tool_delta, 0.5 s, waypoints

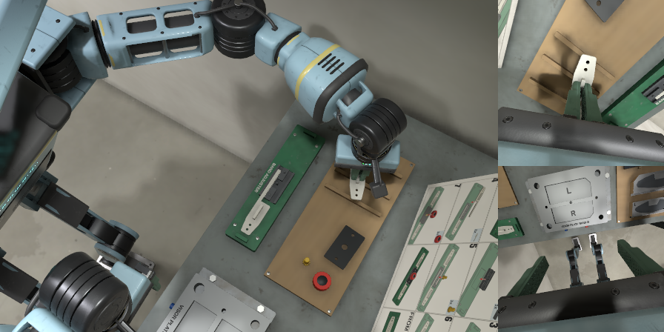R -196 787 107, 0 100 0, -49 0 -87, 110. L 189 989 418, 1 100 1, -99 1 14, 5. Base. Camera 1044, -3 91 41, 100 3 0

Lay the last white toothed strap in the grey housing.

R500500500 L490529500499500416496 B500500500
